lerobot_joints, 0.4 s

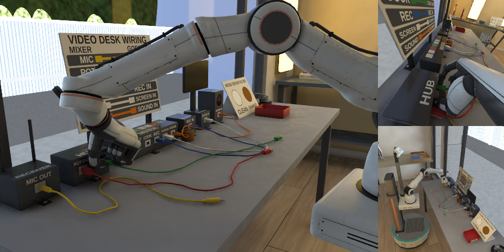R joints -41 54 61 -70 94 122, 712 334 31, 39 3 -92, 5 -100 -1, 0, tips 20 53 152, 34 82 156, 9 64 89, -14 61 79, -32 60 72. Torso joints 394. Base. Camera -49 827 372, 65 -72 -25, -74 -67 0
{"j1.pos": -41.0, "j2.pos": 53.9, "j3.pos": 60.8, "j4.pos": -70.1, "j5.pos": 93.9, "j6.pos": 121.6, "grip.pos": 0, "thumb_x.pos": 19.6, "thumb_y.pos": 52.7, "thumb_z.pos": 151.7, "index_x.pos": 34.0, "index_y.pos": 81.5, "index_z.pos": 156.2, "middle_x.pos": 9.4, "middle_y.pos": 63.9, "middle_z.pos": 88.8, "ring_x.pos": -14.4, "ring_y.pos": 61.3, "ring_z.pos": 79.1, "little_x.pos": -31.7, "little_y.pos": 59.8, "little_z.pos": 72.0, "t1.pos": 394.3, "forward.pos": 0.0, "left.pos": 0.0, "turn_left.pos": 0.0}

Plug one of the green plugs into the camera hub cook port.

{"j1.pos": -41.0, "j2.pos": 56.2, "j3.pos": 56.6, "j4.pos": -70.7, "j5.pos": 96.3, "j6.pos": 119.7, "grip.pos": 0, "thumb_x.pos": 27.0, "thumb_y.pos": 67.5, "thumb_z.pos": 144.6, "index_x.pos": 29.6, "index_y.pos": 63.1, "index_z.pos": 146.2, "middle_x.pos": 9.4, "middle_y.pos": 63.8, "middle_z.pos": 88.9, "ring_x.pos": -14.5, "ring_y.pos": 61.4, "ring_z.pos": 78.6, "little_x.pos": -31.0, "little_y.pos": 59.8, "little_z.pos": 72.2, "t1.pos": 394.2, "forward.pos": -0.1, "left.pos": 0.1, "turn_left.pos": 0.0}
